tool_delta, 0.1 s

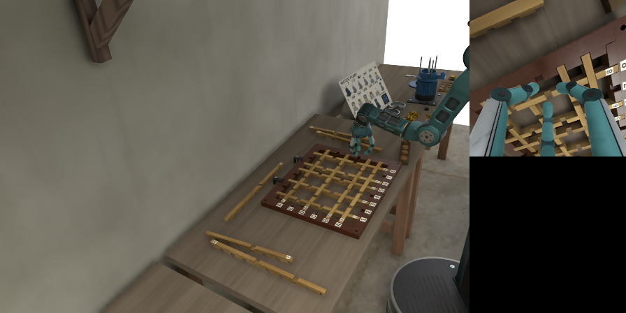R 472 997 1558, 0 100 -1, -3 -1 -100, 35, tips 0 -26 153, 22 13 153, -22 13 152. Base. Camera 1072, -6 52 85, 99 12 0

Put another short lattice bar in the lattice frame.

R502479499501500509501t500500500i500501499m501500500 B500500500
